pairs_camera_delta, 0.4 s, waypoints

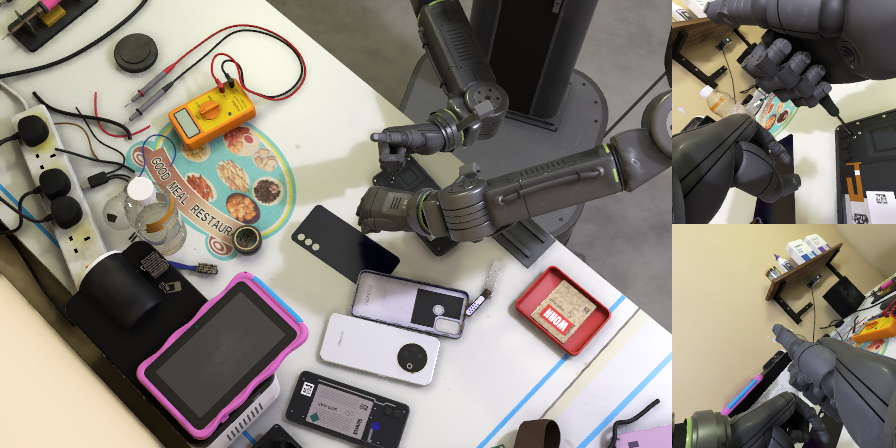R 71 -62 1385, -35 85 -39, -92 -38 0, 0, tips 59 78 67, 19 36 49, 5 34 44, -10 33 39, -23 30 41. L 62 -10 1459, -17 32 93, 93 37 4, 6, tips 13 -26 104, 13 -53 105, 6 -37 63, -8 -34 55, -18 -33 50. Base. Camera 1380, -3 -39 -92

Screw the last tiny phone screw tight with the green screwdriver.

R: position x=-1 y=-2 z=-6 rotation rx=-0.4 ry=+0.7 rz=+1.0 thumb thumb_x=-5 thumb_y=+3 thumb_z=+0 index index_x=+0 index_y=+2 index_z=-2 middle middle_x=+0 middle_y=+2 middle_z=+1 ring ring_x=+0 ring_y=+2 ring_z=+0 little little_x=+0 little_y=+1 little_z=-1 | L: position x=+0 y=+0 z=+0 grip=-1 thumb thumb_x=+0 thumb_y=+0 thumb_z=+0 index index_x=+0 index_y=+1 index_z=-1 little little_x=+0 little_y=+0 little_z=+0 | base forward=+0 left=+0 turn_left=+0.0
